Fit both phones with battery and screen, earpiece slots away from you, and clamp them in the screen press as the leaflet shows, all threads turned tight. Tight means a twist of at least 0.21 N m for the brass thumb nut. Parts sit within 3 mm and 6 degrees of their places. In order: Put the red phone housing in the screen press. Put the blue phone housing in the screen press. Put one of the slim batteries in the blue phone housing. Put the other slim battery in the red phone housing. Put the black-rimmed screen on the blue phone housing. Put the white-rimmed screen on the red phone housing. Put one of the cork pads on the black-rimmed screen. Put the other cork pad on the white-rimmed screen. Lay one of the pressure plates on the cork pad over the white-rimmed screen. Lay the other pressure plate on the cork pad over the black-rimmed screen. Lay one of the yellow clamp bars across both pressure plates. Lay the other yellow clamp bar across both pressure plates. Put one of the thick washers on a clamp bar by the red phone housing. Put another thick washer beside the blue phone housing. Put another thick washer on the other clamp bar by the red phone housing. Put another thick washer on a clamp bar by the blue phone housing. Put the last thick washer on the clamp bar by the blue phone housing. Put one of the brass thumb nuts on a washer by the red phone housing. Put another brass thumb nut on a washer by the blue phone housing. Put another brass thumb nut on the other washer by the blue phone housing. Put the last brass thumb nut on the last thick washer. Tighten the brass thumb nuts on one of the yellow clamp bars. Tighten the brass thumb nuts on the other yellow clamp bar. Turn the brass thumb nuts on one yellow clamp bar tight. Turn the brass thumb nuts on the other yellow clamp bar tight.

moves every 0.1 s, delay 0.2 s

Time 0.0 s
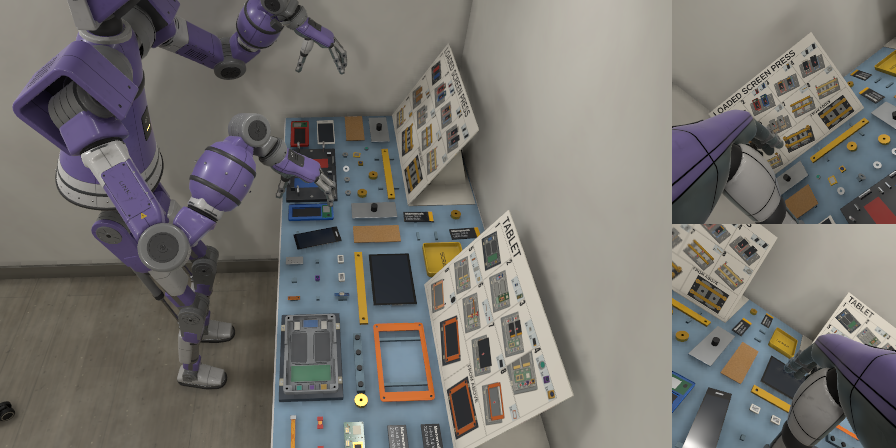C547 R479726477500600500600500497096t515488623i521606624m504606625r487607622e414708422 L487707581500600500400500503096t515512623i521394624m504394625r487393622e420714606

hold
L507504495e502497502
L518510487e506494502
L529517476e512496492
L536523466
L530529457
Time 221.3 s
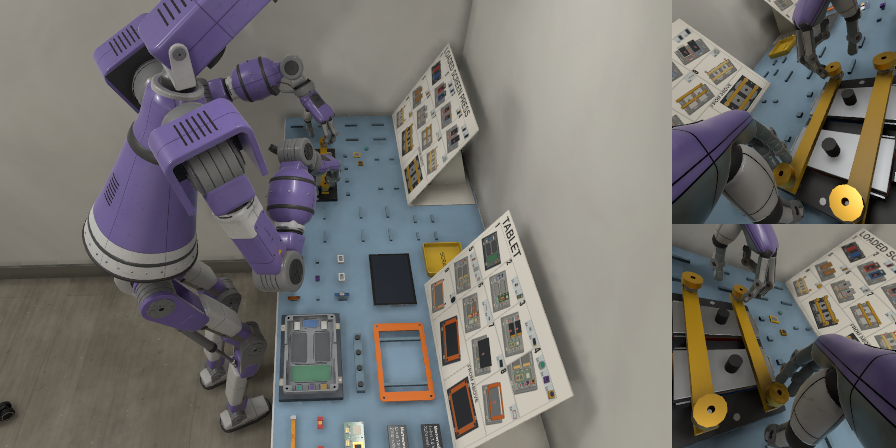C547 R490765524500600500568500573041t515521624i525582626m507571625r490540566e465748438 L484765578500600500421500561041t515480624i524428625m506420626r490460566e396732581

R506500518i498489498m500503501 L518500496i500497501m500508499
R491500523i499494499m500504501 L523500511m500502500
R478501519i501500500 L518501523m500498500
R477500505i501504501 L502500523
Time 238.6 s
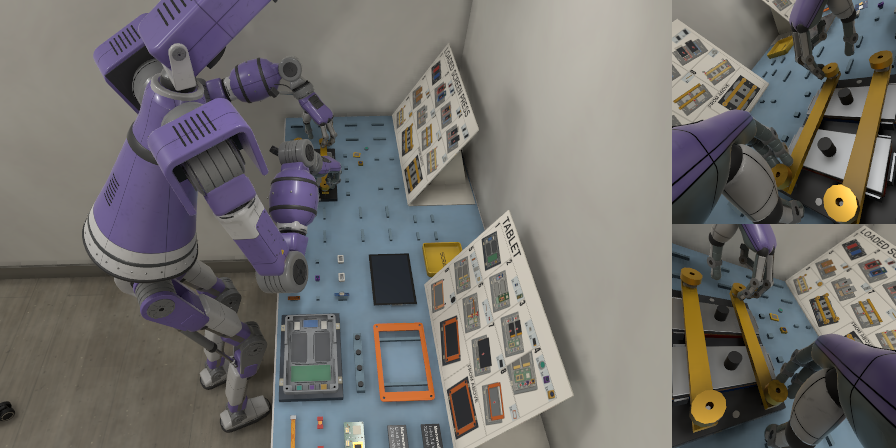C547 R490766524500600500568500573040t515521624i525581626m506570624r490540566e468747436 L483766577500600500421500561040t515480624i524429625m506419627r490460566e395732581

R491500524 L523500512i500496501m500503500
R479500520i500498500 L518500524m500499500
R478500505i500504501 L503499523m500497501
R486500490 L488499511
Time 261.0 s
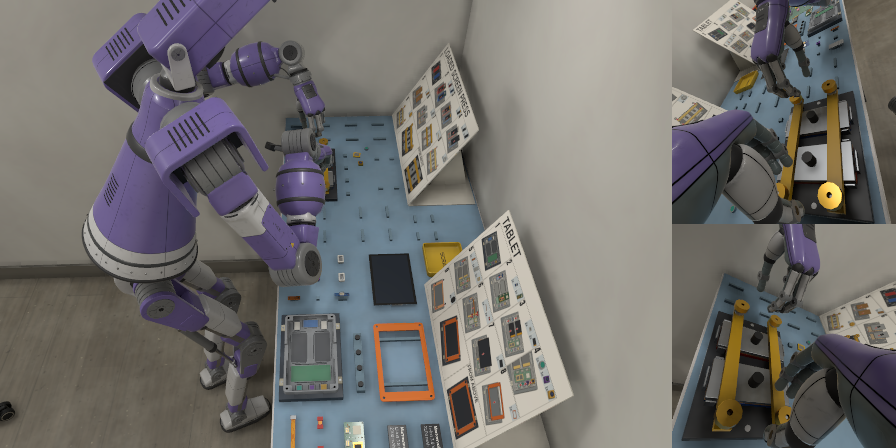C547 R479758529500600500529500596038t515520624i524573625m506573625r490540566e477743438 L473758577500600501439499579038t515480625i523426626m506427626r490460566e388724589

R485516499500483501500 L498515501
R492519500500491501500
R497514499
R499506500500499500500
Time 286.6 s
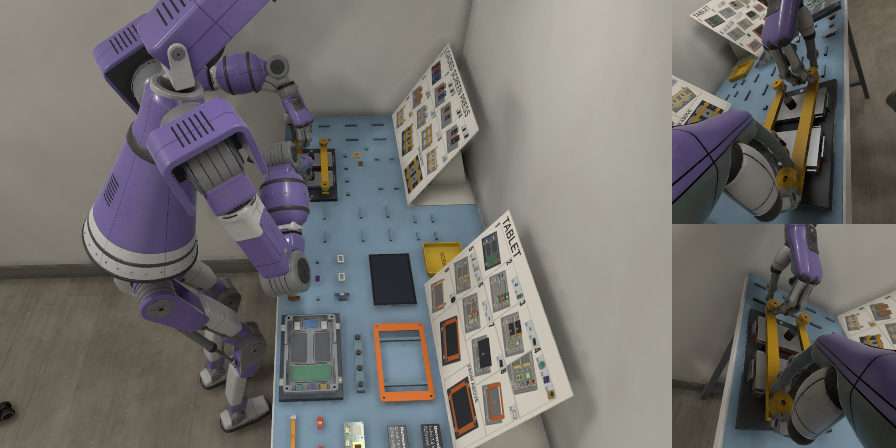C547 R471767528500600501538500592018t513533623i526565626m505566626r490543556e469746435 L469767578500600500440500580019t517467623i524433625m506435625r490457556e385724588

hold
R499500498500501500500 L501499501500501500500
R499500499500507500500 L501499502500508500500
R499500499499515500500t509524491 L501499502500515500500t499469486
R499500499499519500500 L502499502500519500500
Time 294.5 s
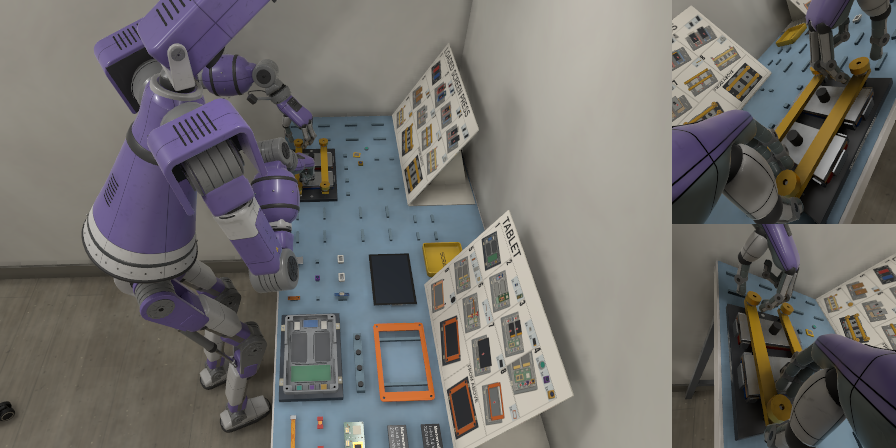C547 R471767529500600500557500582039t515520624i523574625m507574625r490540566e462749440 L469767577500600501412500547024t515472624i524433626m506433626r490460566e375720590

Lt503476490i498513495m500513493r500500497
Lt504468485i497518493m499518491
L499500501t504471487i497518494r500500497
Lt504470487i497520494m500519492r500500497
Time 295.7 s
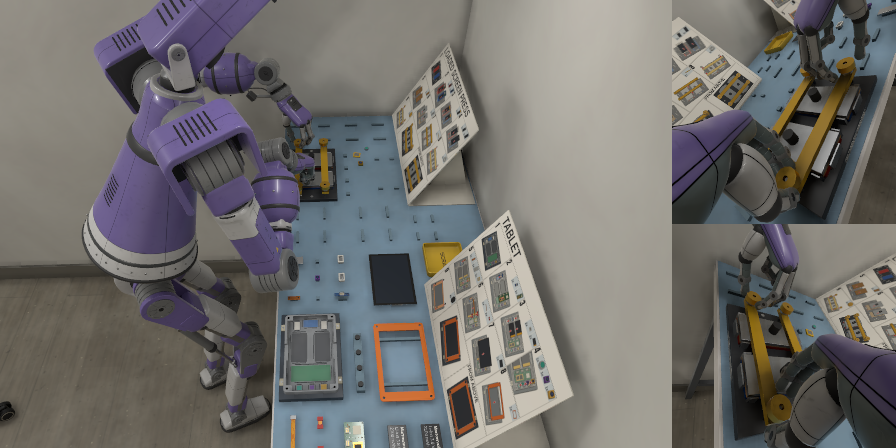C547 R471767529500600500557500582039t515520624i523574625m507574625r490540566e462749440 L469767578500600501420500560018t517467623i525433625m506435625r490458557e378720590

L499500501500519500500
L499500501500519501500
L499500501500519501500t497470486i497521493m500515493
L499500501500520501500
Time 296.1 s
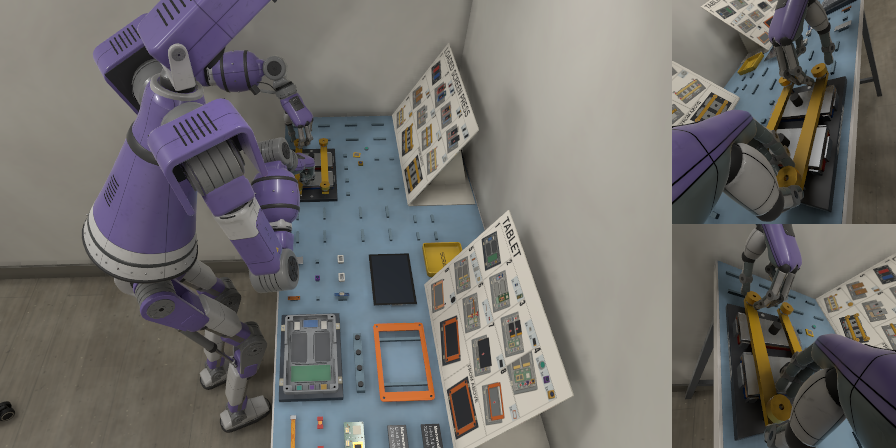C547 R471767529500600500557500582039t515520624i523574625m507574625r490540566e462749440 L469767578500600500438500578017t522467623i524432625m506436625r490457555e384720591

L499500500500519500500t494471487
L498500500501513500500
Lt492471487m500514494
L498500501500502501500
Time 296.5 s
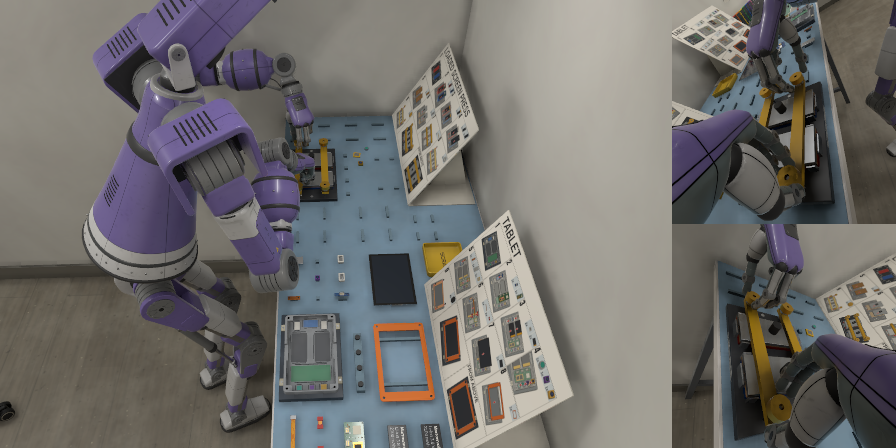C547 R471767529500600500557500582039t515520624i523574625m507574625r490540566e462749440 L470767578501600500457500590017t523466623i525432626m506437624r490457555e390720591

hold
Lt491471486
L498500500t497479492i497517495m500511496
L499500497t497492498i499506499m500504499
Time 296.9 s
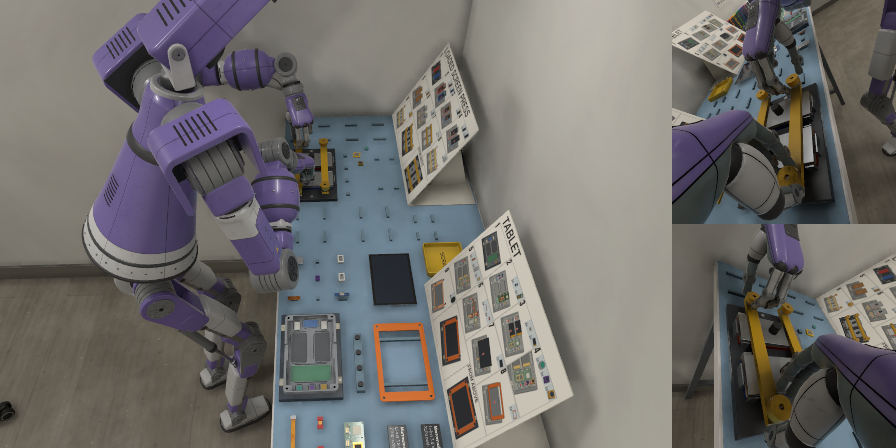C547 R471767529500600500557500582039t515520624i523574625m507574625r490540566e462749440 L470767578500600500457500590017t522466623i525432626m505437625r490457555e390720591

L499500495t500501500i500499500m500499500
L499500495i500498500
L499500496500498500500t499498499i500499500
L500501498500483500500t500498499i500499500
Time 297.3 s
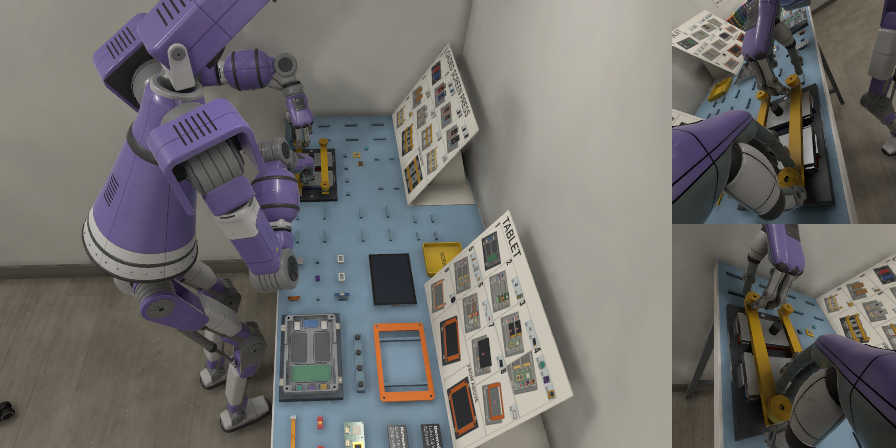C547 R471767529500600500557500582039t515520624i523574625m507574625r490540566e462749440 L469767578500600501458499591021t523470624i525432626m505436625r490457555e390720591

L500501498500466500500t500500499i500496500m500496500
L500500498500457500500t497507500i500494500m501491500r500502504
L500499498500457499500t495509500i500497500r500503506
L501499499500472499500t493508501i499500500m501496500r500502508
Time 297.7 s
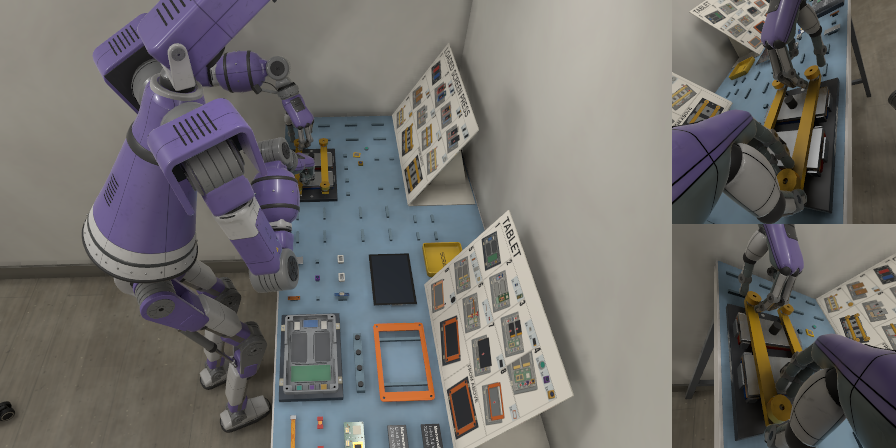C547 R471767529500600500557500582039t515520624i523574625m507574625r490540566e462749440 L469767577499600501427499568029t521473623i525427626m505431625r490458556e381720591

L500500500500488499500t496503501
Lr500500504
hold
Lt500497500i500504500m500502500r500500502
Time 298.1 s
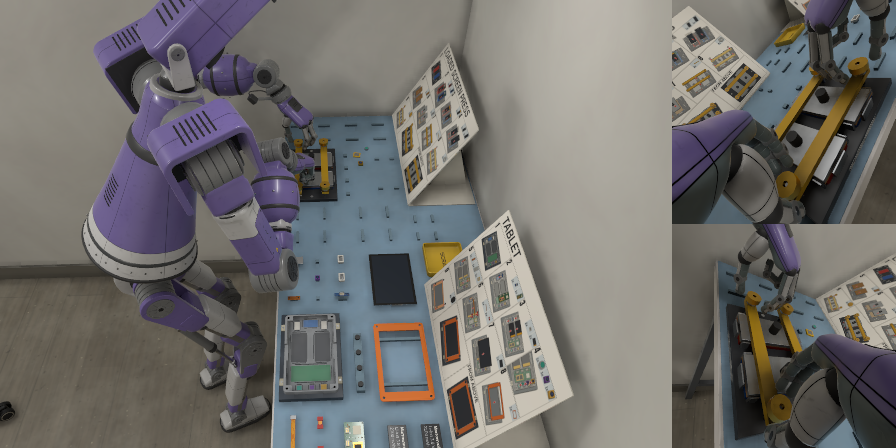C547 R471767529500600500557500582039t515520624i523574625m507574625r490540566e462749440 L469767577500600501412499547038t515480624i524427626m506427625r490460564e376720590

L498500501499500500500t499491500i500509500m500508500
L496500503t499488500i500512500m500511501
Li500506500m500510500
Li500502499m500500499
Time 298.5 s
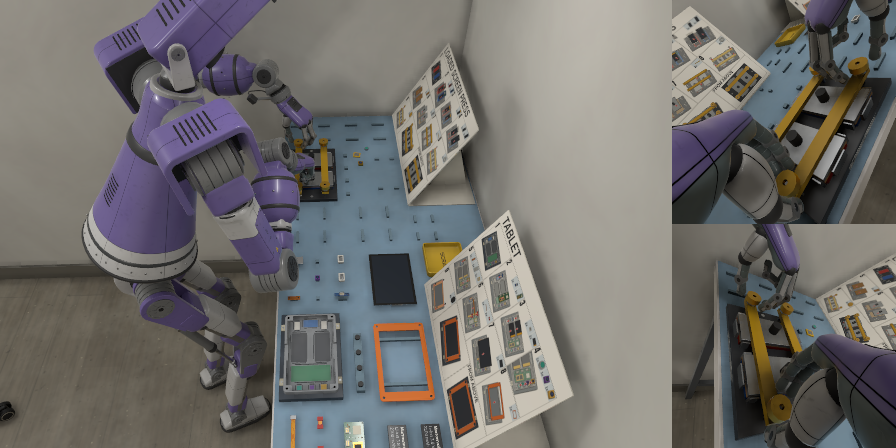C547 R471767529500600500557500582039t515520624i523574625m507574625r490540566e462749440 L469767577500600500412500547024t515472625i524434626m506433626r490460566e375719590

Lt501494498i499508498m500505498
Lt502481493i498515496m499511495r500500497
Lt503471488i497521493m499518493
Lt503471487m499518492r500500497
Lm500516493r500500497
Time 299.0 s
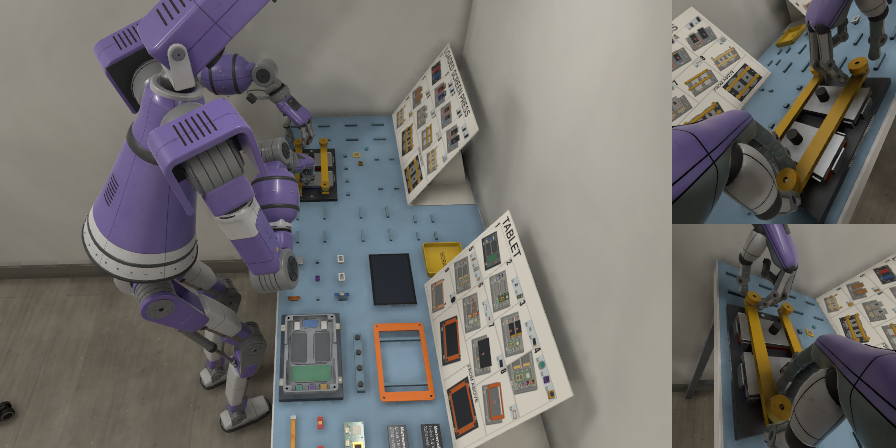C547 R471767529500600500557500582039t515520624i523574625m507574625r490540566e462749440 L469767578500600500412500547020t515469624i525434626m506434626r490460565e375719590

Lt503472488
L499500501500501500500r500500497
L499500501500507500500t502473489r500499497
L499500501500514500500t502474489m499514494
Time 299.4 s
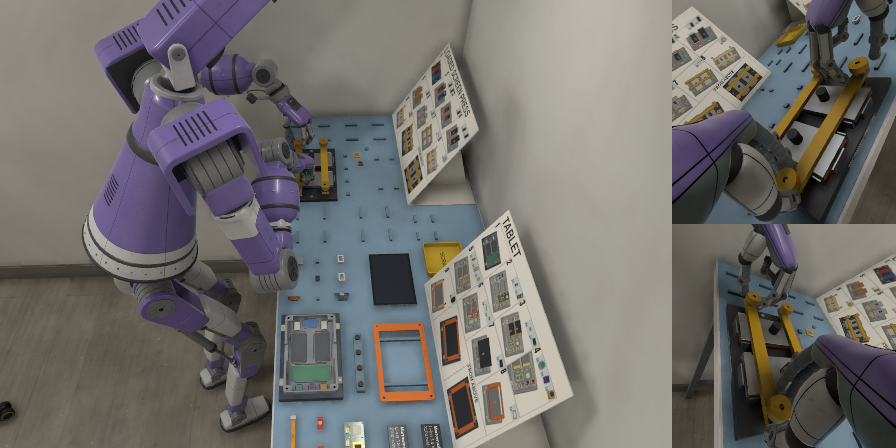C547 R471767529500600500557500582039t515520624i523574625m507574625r490540566e462749440 L469767578500600500412500547019t516469624i526435626m506435625r490460561e375719590

L499500501500519501500t501475490i496519493r500499497
L499500501500519501500t500476491m500513495
L500500501500519500500i496518494r500499498
L499500501500519500500
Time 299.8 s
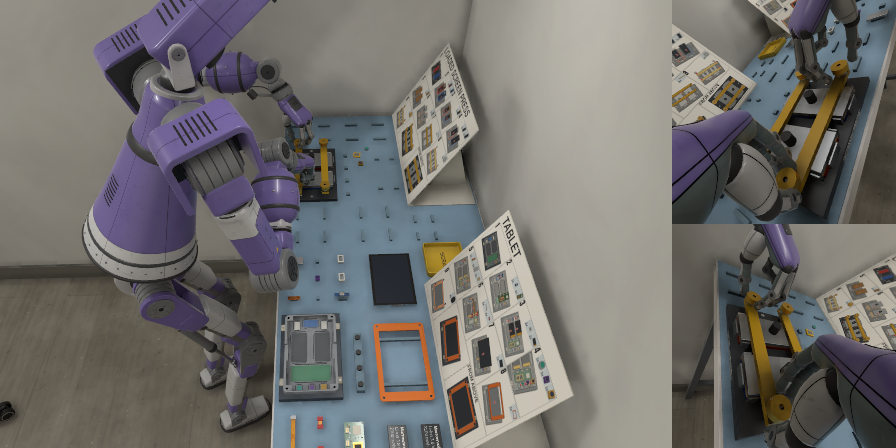C547 R471767529500600500557500582039t515520624i523574625m507574625r490540566e462749440 L469767578500600500424500565018t517468624i526435626m505436625r490459557e380719591

L499500501500519500500
L499500501500519501500t498477491m500511495r500499499
L499500501501520501500
L499500501501519500500
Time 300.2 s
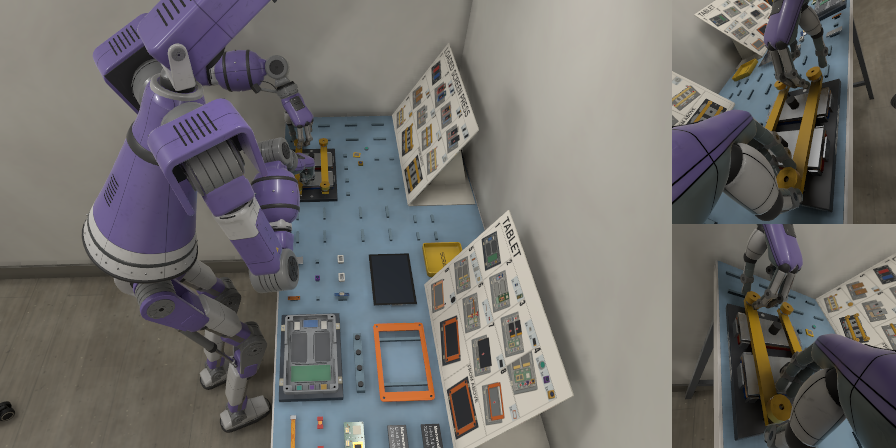C547 R471767529500600500557500582039t515520624i523574625m507574625r490540566e462749440 L469767578500600499443501582018t519468624i525434626m505437625r490458556e386720591

L499500501500512500500t495477491i496520493
Lt494476490m501510496
hold
Lt493475489i497521492
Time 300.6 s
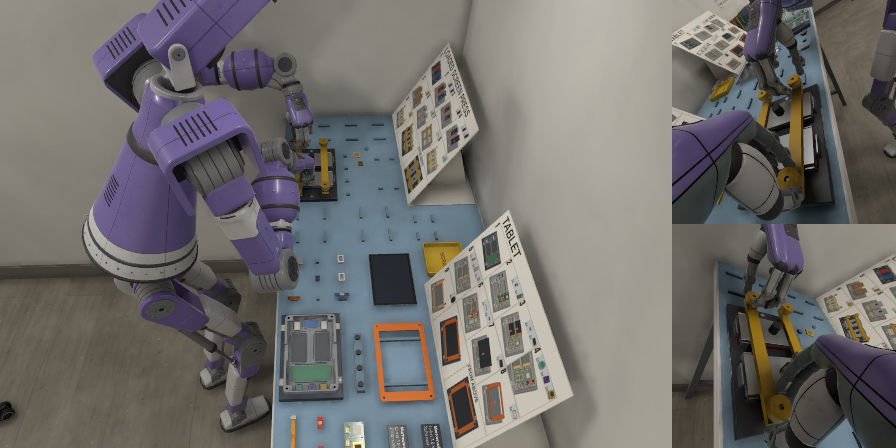C547 R471767529500600500557500582039t515520624i523574625m507574625r490540566e462749440 L470767578500600499457501590018t520468624i524434626m505437625r490457555e390720592

Lt496481493i498516495m501508497
L499500498t498493498i499506499m500503499
L500500495t500501500i499499500m500499500
Lt499501500i499499500
Lt499500500i500497500m500498500
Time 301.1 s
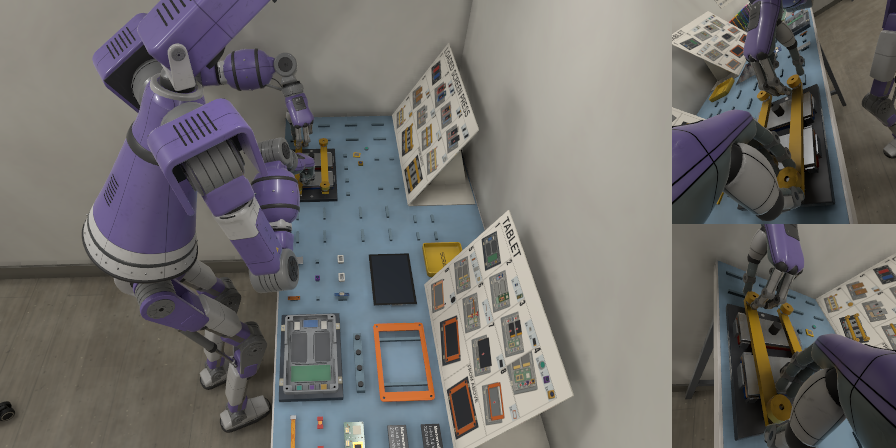C547 R471767529500600500557500582039t515520624i523574625m507574625r490540566e462749440 L470767578500600500457501590019t521470624i524433626m505437625r490457555e390720591

L500500498t499500500i500496500m500497500
L500500499500501500500t499503500i500494500m500494500r500501502
Lt497508499i500494499m500491500r500501505
Lt495508499i500496499m501493500r500501505
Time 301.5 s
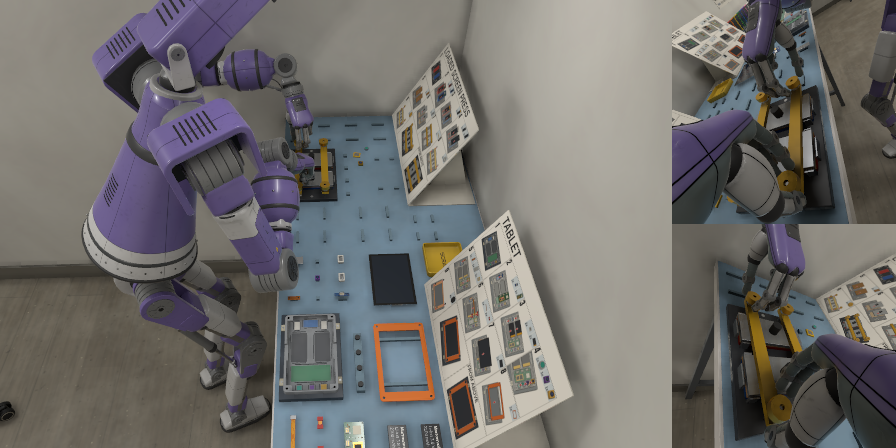C547 R471767529500600500557500582039t515520624i523574625m507574625r490540566e462749440 L469767577500600500458500591026t520474625i524430626m505434625r490457555e390720591

Lt496505500i500499499r500501505
Lr500501505
Lr500501505
Lt500499500
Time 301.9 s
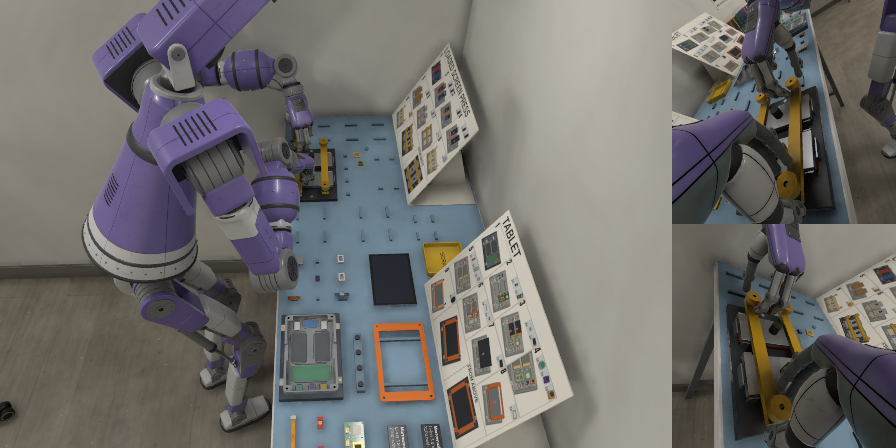C547 R471767529500600500557500582039t515520624i523574625m507574625r490540566e462749440 L469767577500600500458500591040t515481624i524426625m506426625r490459562e391720591

R501492500500499500500t500502500m500499500 L502492500500499500500t500496500i500501500m500501500
R504478500500497500500t501506499i500498500m500497499r500500499 L505478500500497500500t500492499i500503500m500503500r500500499
R515474500500490500500t500501500i500500501m500499500r500501500 L516474501501490500500t500498500i500501500m500501500r500501500
R533483501499479500500t500498500m500501500r500500501 L532483501501479500500t500502500m500499500r500500501
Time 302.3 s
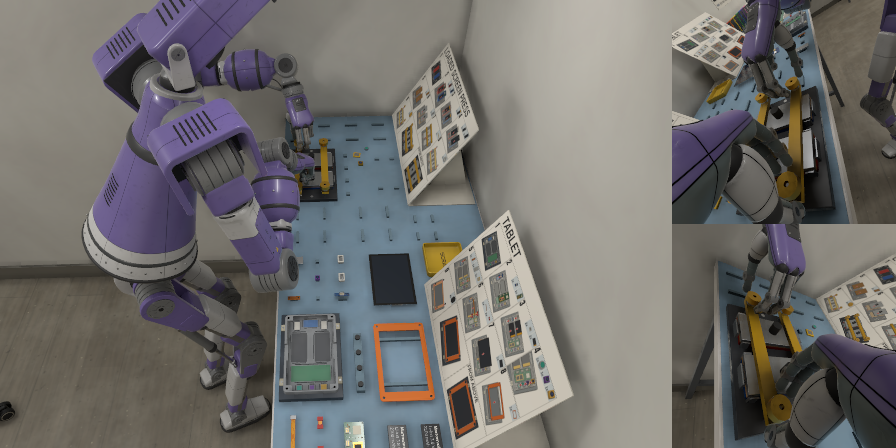C547 R471765529500600500557500582038t515521624i523574625m507573625r490540566e464749441 L470765577500600500457500590037t515479624i524427625m506427625r490459566e391719592

R542498501499473500500t500497501r500500501 L541498501500473500500i500499500
R542509501500473501500 L541509501500473500500
R530517501501480501500 L530517501500479500500
R516520500501490500500i500499499 L515520500500489499500
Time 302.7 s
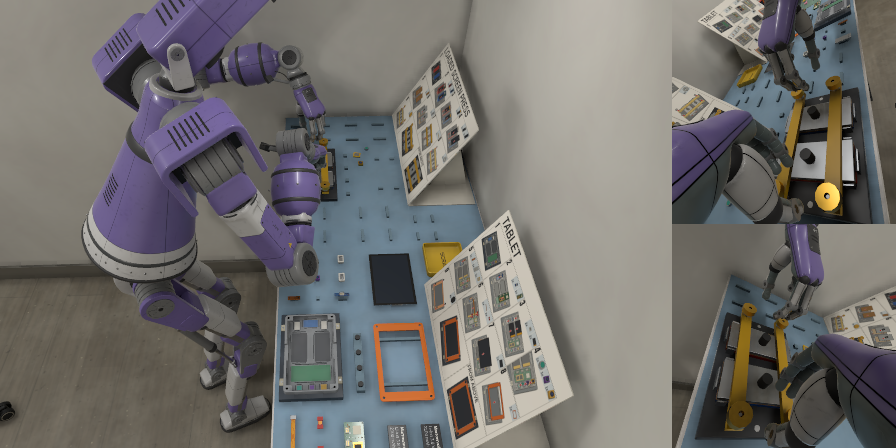C547 R484760529500600499530501595038t515521624i523574626m507574625r490540566e479742438 L483760577499600500433500574037t515479624i524427625m506426625r490459566e398721590

R506517500500496500500 L505518500
R501510500 L501510500501499499500
R501503500
hold
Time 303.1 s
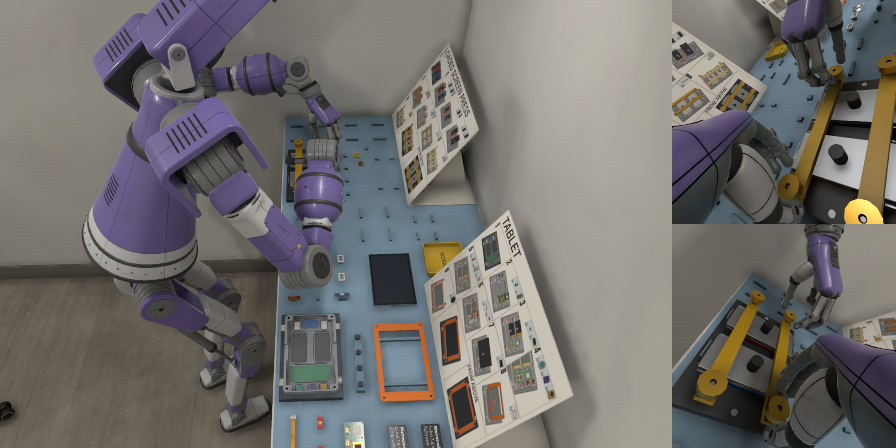C547 R490766529500600500517500599038t515520624i523573625m507574625r490540566e480741435 L489766577500600500423500564038t515479624i524427625m506426625r490459566e400724588

hold
R499500497t500506500i500496500m500495500 L498500503t500495500i500505500m500505500
R499500494501500500500t500512500i500490500m500489500 L497500506499500501500t500489500i500511500m500510500
R500500495t500512500i500489500m500489500 L497500505t500489500i500511500m500511500
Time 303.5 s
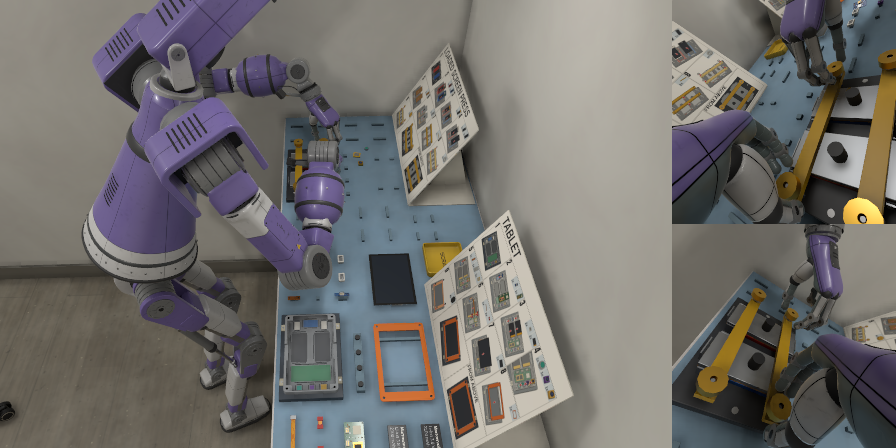C547 R490767529500600500517500599038t515521624i523573625m507574625r490540566e480741435 L489767577500600501423500564037t515479624i524427625m506426625r490459566e399724588

Rt500502499i500500499m500500499 L499500502500500500500t500498500i500501500m500501500
R500501498t501509496i499495498m499495497r500500498 Lt501490496i498506497m500503497r500500498
Rt502522490i498488495m499489494r500500497 Lt502477490i497513495m500510494r500500497
Rt504530486i498482495m499484493r500500497 Lt503470486i497518494m499515493
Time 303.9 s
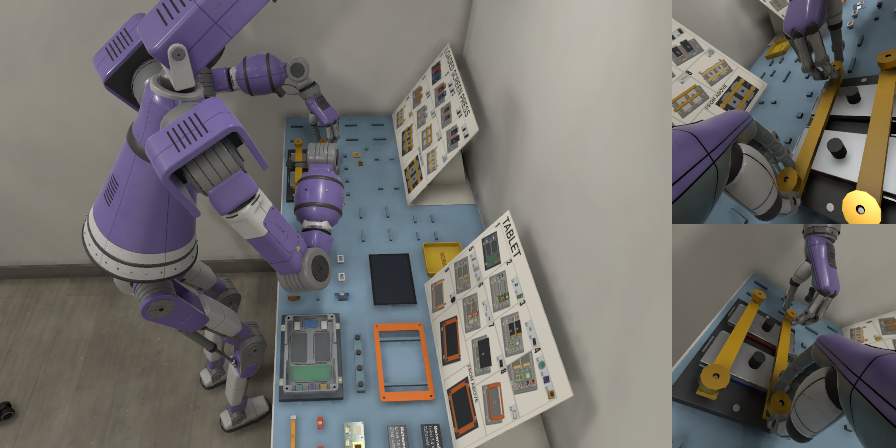C547 R490767528500600501517499599024t515530624i524569625m507568625r490540566e480741433 L488767579500600500423500564023t515471624i525432626m506433625r490459566e399723588

Rr500500497 Lt504472488r500500497
Rt503528487i497480494m500482493r500500497 Lt504471487i497521493m500517493r500500497
Rr500500497
R500500499500502500500r500500497 L500499501500501500500m500516494r500500497
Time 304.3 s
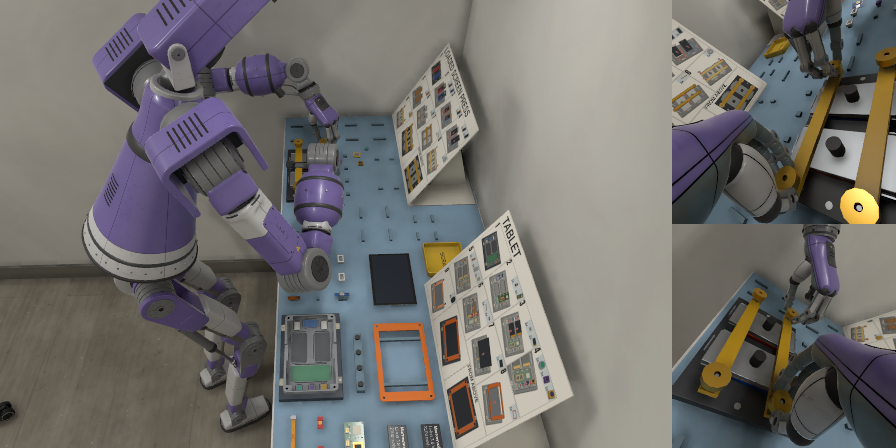C547 R490767528500600501517499599018t516535622i525569625m506567624r490540562e480741433 L488767579500600500423500564019t515467623i524432625m505434624r490459562e399723588

R499500499500508500500m499483493r500501497 L500499501500507500500
R499500499499514500500 L500500501500514500500r500499497
R499500499499517500500 L501500501500518500500
R500500499500518500500t506528487r500501498 L500499501500518500500
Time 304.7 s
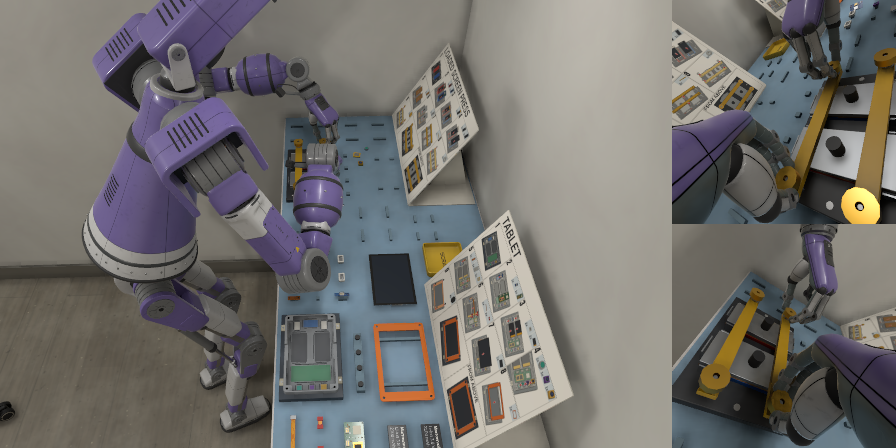C547 R490767528500600501523499597018t514534622i525568625m506567625r490541558e478742434 L488767579500600500427500569018t516467623i524433625m506435624r490459559e401723588

R500500499500519500500 L500499501500518500500t501471487m500514494r500499498
R500500499499519500500 L500500501500519501500
R500500499499519500500e488507510 L500500500501519501500t498471487r500499499
R500500499499520499500t512528487i496483494m499481492r500501499 L500499500501519500500
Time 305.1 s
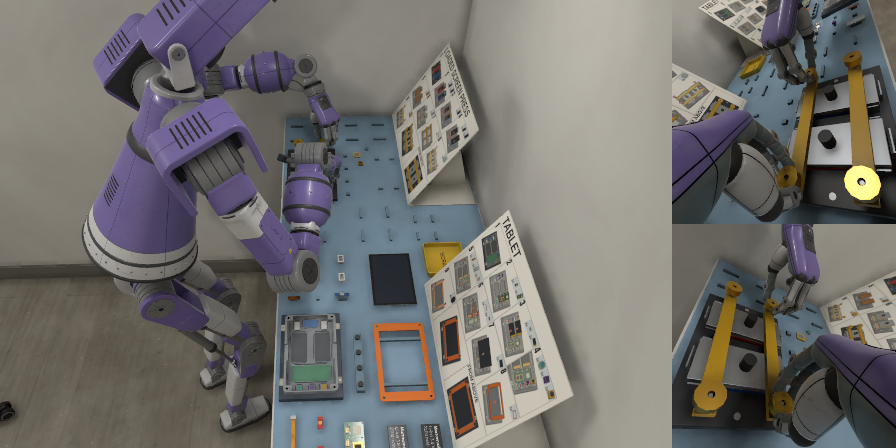C547 R489767528499600501546499589018t510535622i525567625m506568625r490542556e471746437 L488767579500600499446501584018t520467623i524432625m505437624r490458557e408721588

R499500500500519500500 L500499500500519500500t494471487m500511495
R498499500500518500500t513528487i496481494m500485494 L499499501500519501500
R498499500500512500500 L499499500500513501500t490471487i498522493
hold
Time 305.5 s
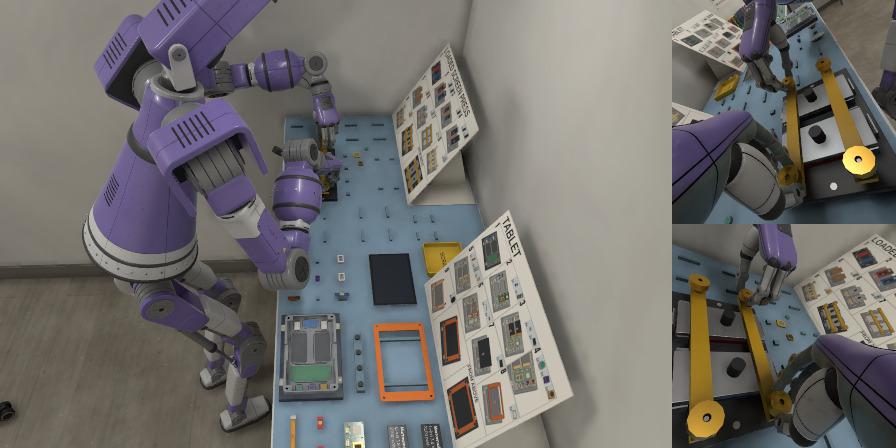C547 R490767528499600501567500574016t509535622i525567625m505565624r490543555e466748441 L489767579500600500469500595016t524466623i523431625m505439623r490457556e415719587

Rt515529486i495481493 Lt494473487i498524492m501508496
hold
R499500501t513522491i496485495m499488495 Lt497479491i499519494m501506497
R500500502499501500500t505508498i499495499m500496499 L497500496t498493498i499506499m500502499
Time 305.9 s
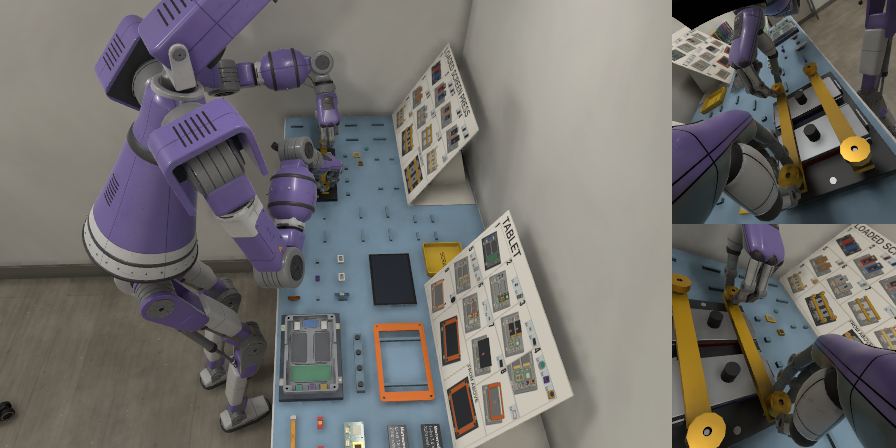C547 R490767528500600501572499569016t509535622i525567625m506565624r490543555e465749442 L489767579499600500476500597016t517466623i524430626m505439623r490457556e417718587

R502499504t501500500i501501500m500501500 L497500494t500501500i500499500m499500500
R502500504t501499500i501502500 L497500494i499498500m500499500
R502500503500498500500t501502499i500501500 L498500495500501500500t500500499i500497500m500498500
R501500501500482500500t502503499i500501500m500501500 Lt500499499i500497500m500497500
R500500501500466500500t502500499i500504500m500504500 Lt501503500i500495500m500494500r500501501
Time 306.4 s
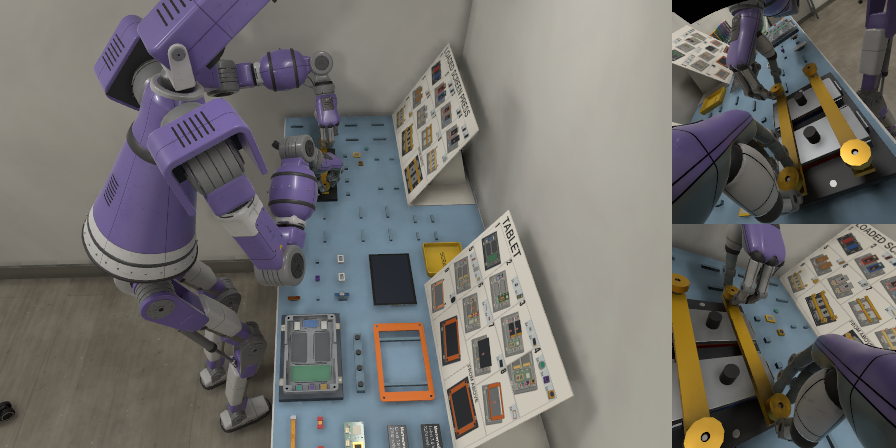C547 R490767529500600500573500569022t507530623i526568625m506566624r490543555e466748443 L489767578500600500477500597023t517471624i523429626m504438624r490457556e416719587

R501500500501457500500t506492501i500506501m500507501r500498504 Lt500507500i500495500m501489501r500501505
R501500500501457500500t508490501i499504500r500497506 Lt499509500i500498499m502491501r500501505
R501499500501471500500t508491502i498501500r500498508 Lt498506501i500502500r500501506
Rt503497501 Lt499502501r500501505
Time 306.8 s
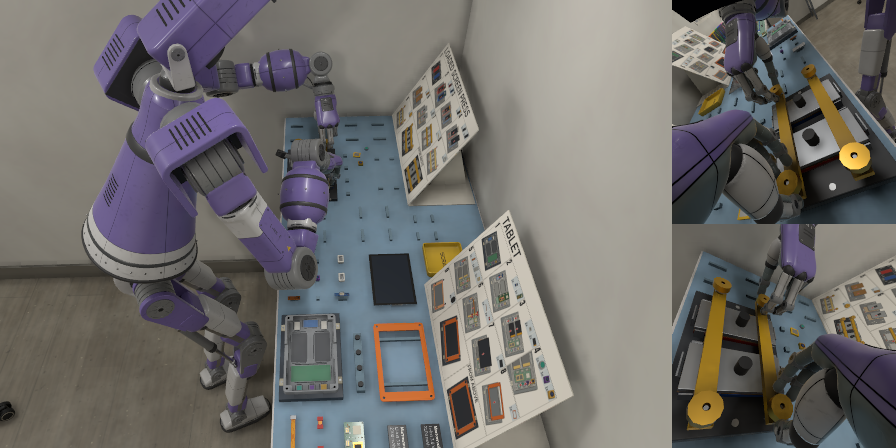C547 R490767529500600500534500594031t510526623i526572626m506571625r490542557e478742436 L489767577500600500477500597035t517477624i523424626m505429624r490458559e416719587

Ri499500500r500500504 Lr500501504
Lm500500501
R501500499t500503500i500498500m500497500r500500502
R500500497t500508500i500492500m500492500 Li501500500r500500501
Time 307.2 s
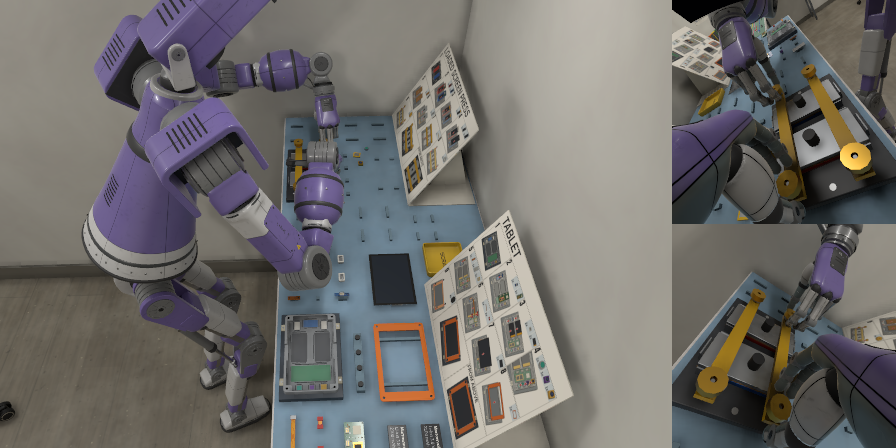C547 R490767529500600501517499599037t515520624i524573625m506573625r490540565e480741435 L489767577500600500477500597039t516480625i523426626m506426625r490460565e416719587

R499501494t500511500i500488500m500488500
R499501495499500500500t500503500i500497500m500498500
Rt500506498i499496498m500498498r500500499
Rt502517494i498490496m500491495r500500497
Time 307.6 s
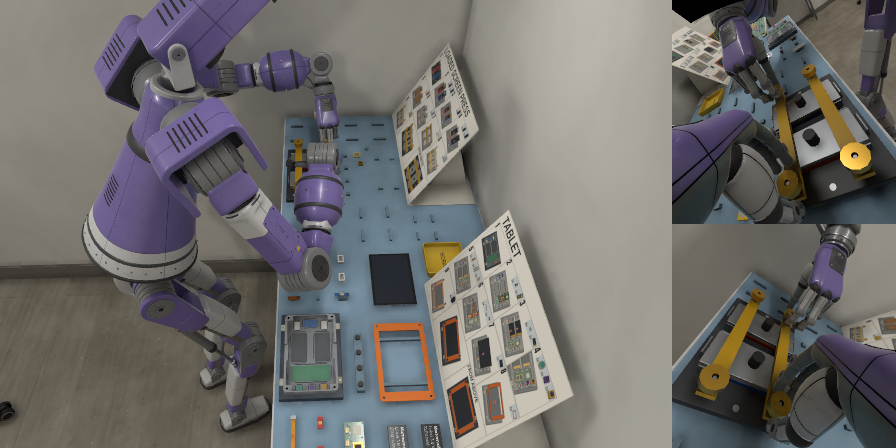C547 R490767528500600501517499599024t515529624i525569626m506567626r490540566e480741433 L489767578500600500477500597039t516480625i524426626m506426626r490460566e416719587

Rt503529488i497482494m499484493
Rt503528488i497481494m499483493r500500497
Rt503528487i497479493m499482492r500500497
L500500500
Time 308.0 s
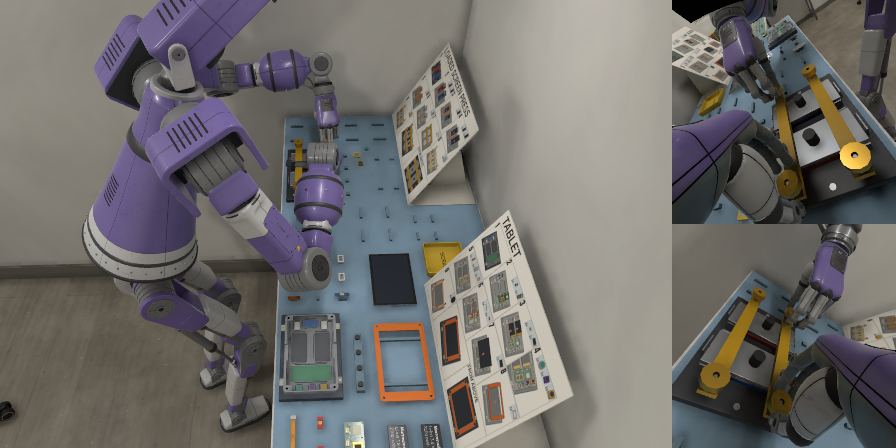C547 R490767528500600500517500599019t516534622i524569625m505566625r490540563e480741433 L489767578500600500477500597039t516480625i524426626m506426626r490460566e416719587

Rr500500497
R500500498500501500500r500501497
R500500499500507500500
R499500499500514500500r500501498
